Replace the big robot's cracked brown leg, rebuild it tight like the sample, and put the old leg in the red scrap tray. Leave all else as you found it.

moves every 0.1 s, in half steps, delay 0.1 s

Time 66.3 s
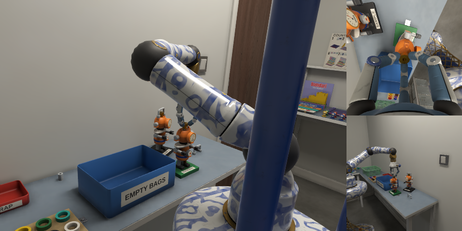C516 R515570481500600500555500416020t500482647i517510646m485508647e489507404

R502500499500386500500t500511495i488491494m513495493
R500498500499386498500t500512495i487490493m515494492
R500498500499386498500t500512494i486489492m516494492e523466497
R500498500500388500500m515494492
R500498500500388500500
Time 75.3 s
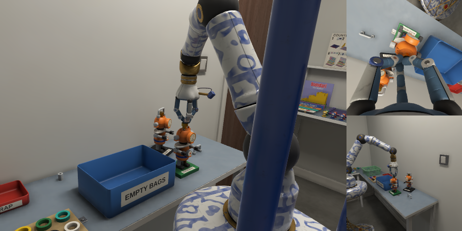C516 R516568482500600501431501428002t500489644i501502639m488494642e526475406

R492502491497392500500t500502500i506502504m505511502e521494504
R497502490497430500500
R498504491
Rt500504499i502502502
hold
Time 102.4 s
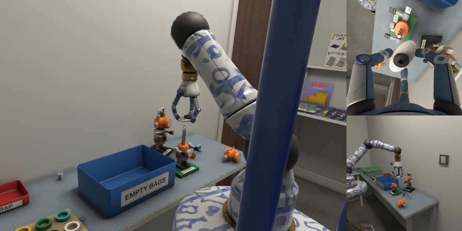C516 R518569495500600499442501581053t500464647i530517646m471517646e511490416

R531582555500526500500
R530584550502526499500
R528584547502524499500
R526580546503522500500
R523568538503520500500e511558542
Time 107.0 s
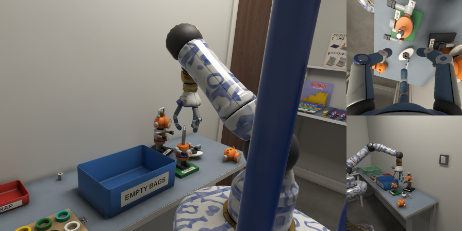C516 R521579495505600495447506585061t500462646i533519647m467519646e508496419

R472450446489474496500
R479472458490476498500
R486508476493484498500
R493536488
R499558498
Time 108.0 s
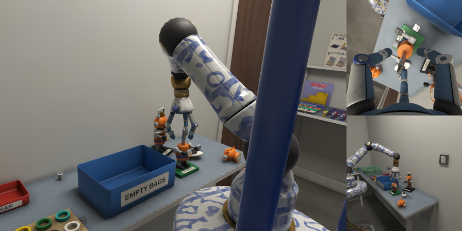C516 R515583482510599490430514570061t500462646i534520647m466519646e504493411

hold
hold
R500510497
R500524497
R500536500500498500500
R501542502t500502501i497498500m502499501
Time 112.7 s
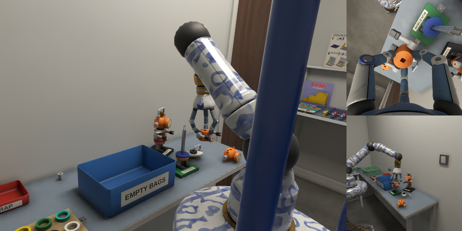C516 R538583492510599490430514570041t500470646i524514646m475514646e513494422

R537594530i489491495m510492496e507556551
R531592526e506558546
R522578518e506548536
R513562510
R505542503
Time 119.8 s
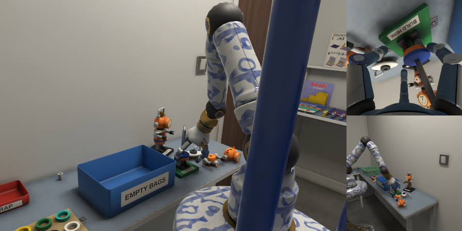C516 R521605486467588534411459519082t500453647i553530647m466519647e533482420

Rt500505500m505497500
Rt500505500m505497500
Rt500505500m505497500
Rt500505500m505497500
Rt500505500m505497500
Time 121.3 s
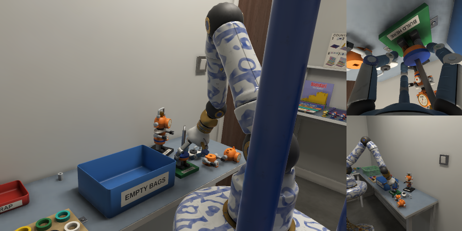C516 R521605486467588534411459519050t500477647i553530647m487508647e533482420

Rt500505500m505497500
Rt500505500m506497500
Rt500505500m506497499
Rt500505500m505497499
Rt500505500
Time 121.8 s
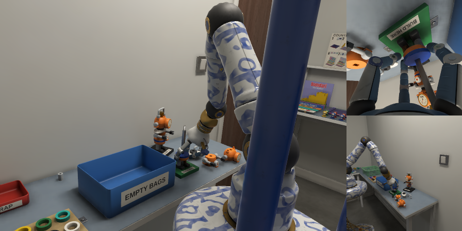C516 R521605486467588534411459519041t500485647i553530647m493504648e533482420

Rt500506500m502499499
Rt500506500
Rt500506500m502500499
Rm503499499
Rt500504497i495497500m507496496
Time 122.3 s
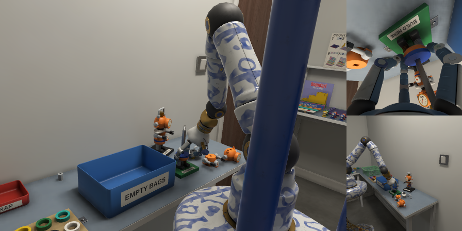C516 R521605486467588534411459519036t500491647i553530647m493503648e533482420

Rt500506495i490494500m511493493
Ri490494500m512493493
Rt500507496i490494500
Rt500507497
hold
hold
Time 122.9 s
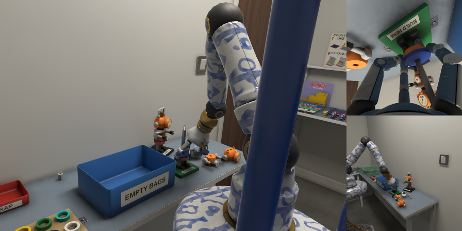C516 R521605486467588534411459519033t500492646i552529646m494503647e533482420

hold
R500486500
R500472500
R500456500
R500444500
R500436500t500508496i489494500m512493492
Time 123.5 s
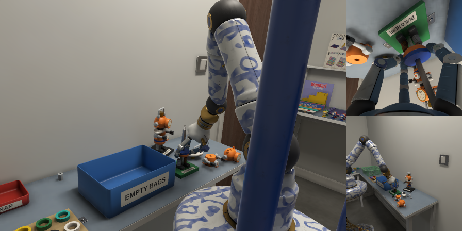C516 R521600486467588534411459519033t500492646i552529646m494503647e534479417

R500436500t500509495i487494500m514493491
R500438500t500510495i486493500m515492491
R500438500
R500444500i486492500
R500452500
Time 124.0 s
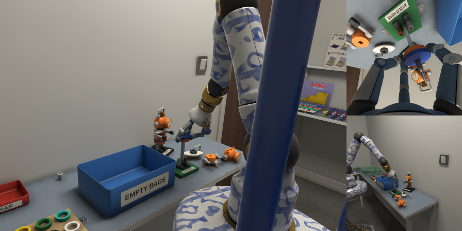C516 R521583486467588534411459519032t500493646i551529646m495503647e537472406

R501462502
R500472500500498500500
R497484503499488498500
R494492505497476497500
R495498507497468497500
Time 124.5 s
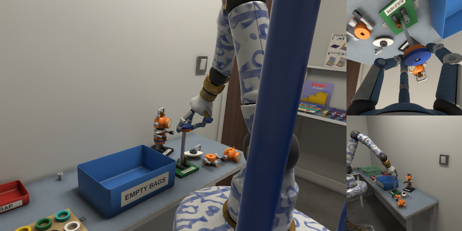C516 R521574486466588532410460516032t500493646i551529647m495503647e539469401

R495500507497466497500
R494500505499466498500
R494500505497466500500e490514526
R494500505497466500500
R492500506498464501500
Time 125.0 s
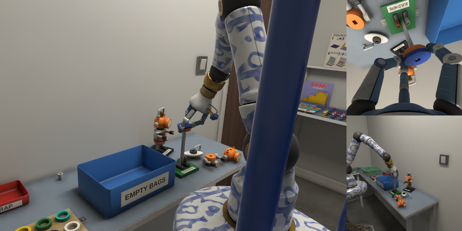C516 R519574487461590520408462490032t500493646i551529647m495503647e537472407

R494500505500466503500
R494498505500466503500
R494500505501466504500
R494500505501468504500
R497502505501476504500t500506497i490495501m511494494
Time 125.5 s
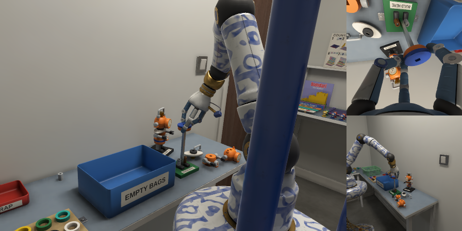C516 R517574488455589506416461462032t500493646i551529647m495503647e537476415

R497504503501484504500
R498504501501492502500m511494493
Ri490495500
Rt500508496i489493500m512493492
Rt500507497i491494500m511494493
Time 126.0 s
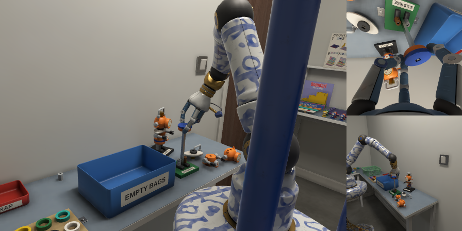C516 R516574488453588501423459451033t500493646i551530647m495503647e538478418

Rt500505497i493495500m508495495
Rt500502499i498498500m503498498
Rt500499500i501500500m499500500
Rt500499500i501501500m499501500
Rt500498500i501501501m499501500
Rt500498500i502501501m498501500
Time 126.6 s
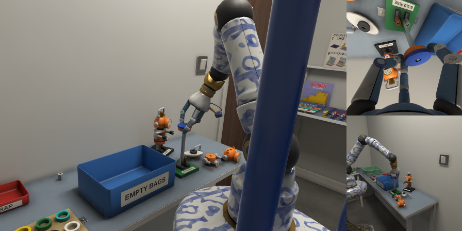C516 R516575489453588501423459451036t500491646i553531647m493504648e538478418

Rt500493500i504502500m494503499
Rt500482500i509505500m486508499
Rt500473500i513507499m477513499
Rt500472500i514508500m473516500
Rt500476500m475515500
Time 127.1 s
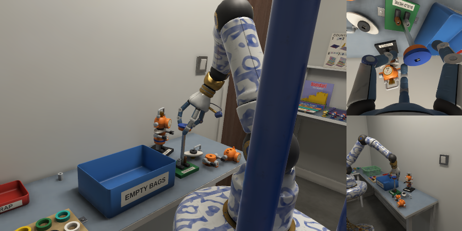C516 R516575489453588501423459451072t500469647i564537647m477513647e538478418

Rt500480500i504502500m479513500
Rt500482500m482511500
Rt500483500m484509500
hold
Rm494503499
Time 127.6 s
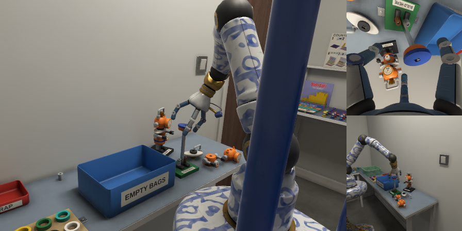C516 R516575489453588501423459451121t500438647i571541647m447531647e538478418

hold
hold
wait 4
R507500499
R514500499
R517500499500498500500
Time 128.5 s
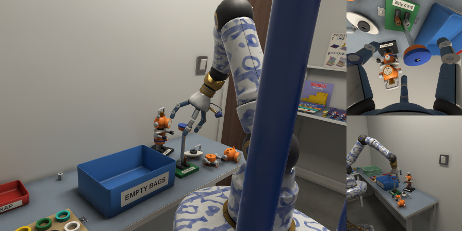C516 R517575489453588501423459451126t500434647i571541647m443533646e538478418

R516500500501494502500t500502500i498499500m503498500
R514500502501492502500t500507500i493496500m508496500
R513502500501492502500t500510500i490494500m511494500
R510504500501490502500t500507500i491495499m511494500
R508504501503488503500i491495499m511494500
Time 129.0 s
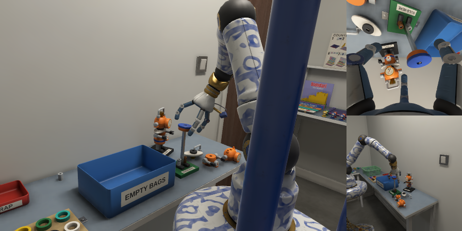C516 R521575489452588499426459447112t500440647i564537647m450529646e540479419

R510504502504488502500i491495499m511494500
R510504500504488502500t500502500i490494500m510494500
R510504500503488503500t500505500i489494500m510494500
R510504502503488503500t500507500i489494500m510494500
R507506502503490503500t500508500i489494500m510494500
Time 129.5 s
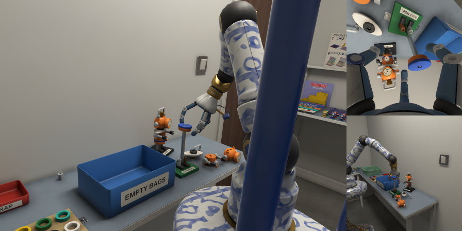C516 R523576489450587497433459438086t500446647i550529647m465521647e542480422

R507506499503492503500t500508500i490494500m510494500
R507510499501492502500t500511500i490494500m510494500
R504512499501494502500t500512500i490494500m504497500
R502514499501496502500t500513500i490494500m504497500
R502514499t500513500i490494500
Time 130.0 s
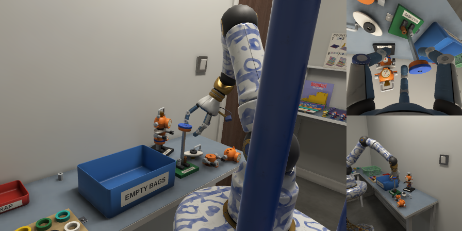C516 R525578489449586494439459432054t500460647i535520647m478512647e543482424

R500514500t500513500i490494500e492506506
R497514500t500506500i490494500
R499516498t500506500i496497500m501500500
R500516500t500502500i498499500
R500514500t500505498i497498498m505497498
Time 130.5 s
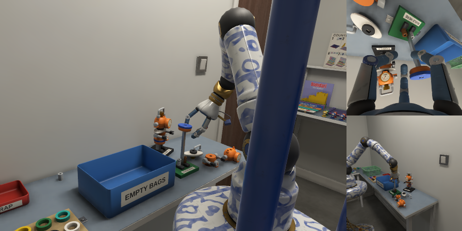C516 R525582489448585494440459432032t500475647i521512647m480511647e542483426

R499514498t500501500i498499500m501500500
R499514498
R499516498m498501501
R499516498
R499514498
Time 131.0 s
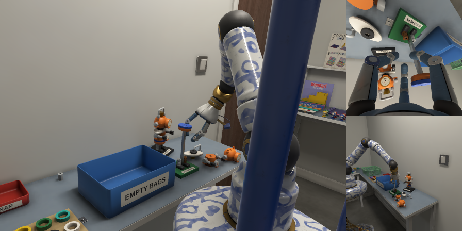C516 R524586489448585494440459432028t500478647i519511647m482511646e542485428

R499514498
R499514498
R497516497
R495518497
R493524495
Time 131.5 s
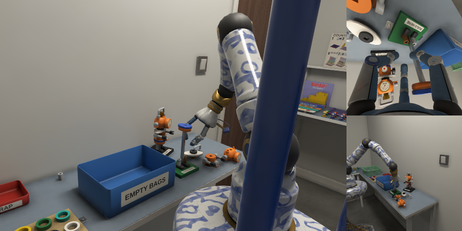C516 R524590488448585494440459432028t500478647i519511647m481511647e542486429

R492528493
R492528493
R489528493
R489526493
R492520493502498499500e504504505
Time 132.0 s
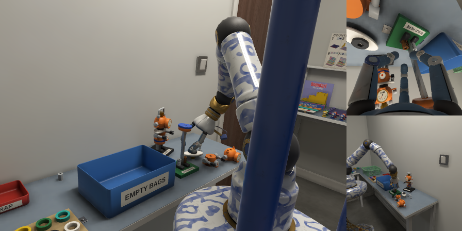C516 R522597487448585494440459432028t500478647i519511647m481511647e541489431

R495510497e507502502
R499502498500500500500
hold
hold
hold
R497510497
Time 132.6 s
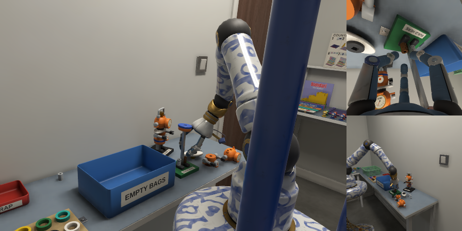C516 R521600486449586494440459431028t500478647i519511647m481511647e542489432

R493522495e512506508
R493526495e519508511
R496524495e519508511
R497522497e516508510
R499520498e515508509
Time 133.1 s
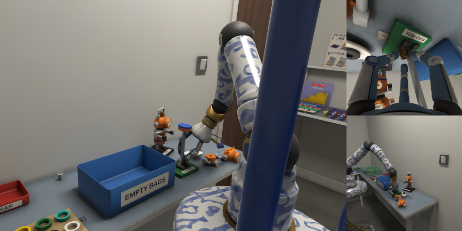C516 R519605485449586494440459431028t500478647i519511647m481511647e545491434

Re509504505
R499502498
hold
R500500500t500504500i497499500m503499500
Rt500506500i496498500m504498500
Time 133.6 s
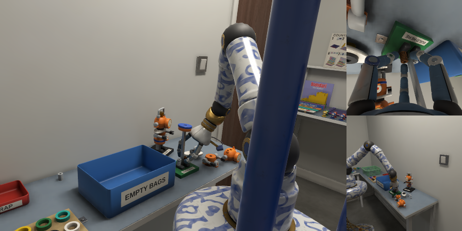C516 R519607485449586494440459431028t500478647i519511647m481511647e547492435

Rt500506500i496497500m505497500
Rt500506500i496497500m505497500
Rt500506500i496497500m505497500
Rt500501499i495498500m501500500
Rt500504498i498499499m503498498
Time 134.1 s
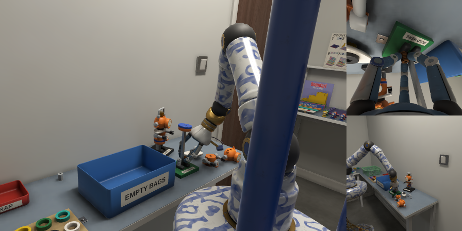C516 R519607485449586494440459431016t500485648i515508647m486508648e547492435

Rt500507497i494497497m507496496
Rt500506498i496498497m506496497
hold
Ri496497498
Rm505497498
hold
R499498498
R499492498i495497497m506497497
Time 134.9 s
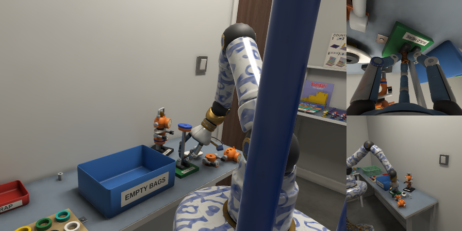C516 R519607485449586494440459431015t500485647i514508647m486508647e547492435

R499484498t500506497i494497497m507497497
R500476500t500507497i493497497m507496497
R502474499i493496496m507496496
R506476498t500506497i494497497m506496497
R513480497t500505498m505497498
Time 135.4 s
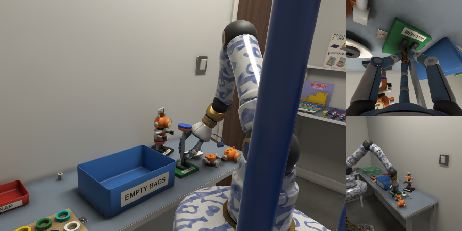C516 R519603485449586494440459431014t500486647i514508647m487508647e547489433

R526484497m504498498
R536488497m504499498
R540490489
R538490477499504498500e532482482
R524488450499508496500e538464464
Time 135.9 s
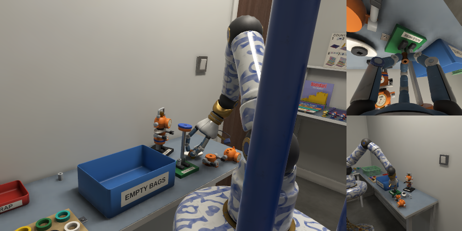C516 R526599483449586494440459431013t500487647i514509647m488506646e550487431

R507482425498512494500e524452444
R478470415498514494500i494495497m505500498e496444428
R453460420498514494500t500505498i494494496m506500498
R430450436498514494500i493494496m506499498
R417446451496514495500
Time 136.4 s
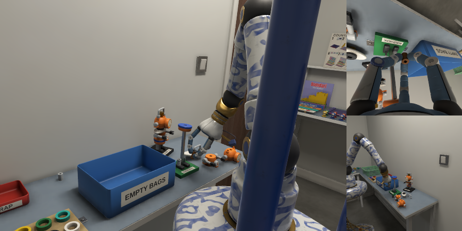C516 R525593466452588499431462439013t500487647i514508647m488507646e553474416

R406452460496514495500
R401462464497514497500m506498497
R397476462499512496500t500504498i493496497m505499498
R396488460499512496500t500503498i494496497m504500498
R394494457499512496500m504500499
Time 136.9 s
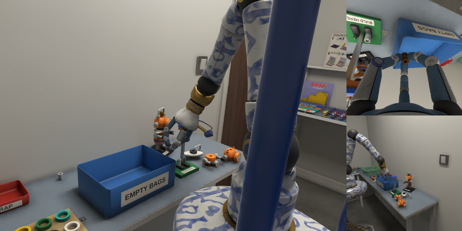C516 R501583454457590503422464449013t500487647i515508647m488507646e546467399

R395496456499514498500
R395496456499514498500t500503499i493496497
R398496456499514498500
R397498455500512497500
R397498455500514497500i493495496
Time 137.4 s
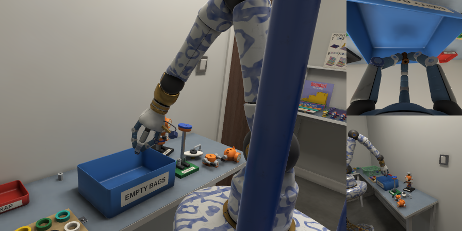C516 R474582442461592507415467459013t500487646i515508647m488508647e537467394

R396498453499514498500
R394498454500514500500
R395502456502514499500e428522465
R395506456500514497500
R398514456500514497500m505499498
